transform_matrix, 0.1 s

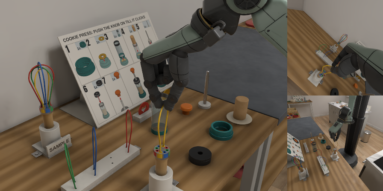R 604 235 252, 1 1 -100, 100 -8 1, 0, tips 19 43 149, 22 64 150, 8 55 76, -13 52 68. Camera 398 775 567, 37 -80 -46, -91 -42 0
matrix: 0.080 0.997 0.010 0.604 0.997 -0.080 0.005 0.235 0.006 0.009 -1.000 0.252; gripper: 0.000; thumb: 0.019 0.043 0.149; index: 0.022 0.064 0.150; middle: 0.008 0.055 0.076; ring: -0.013 0.052 0.068

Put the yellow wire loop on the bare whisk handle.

thumb: 0.019 0.042 0.149; index: 0.022 0.066 0.150
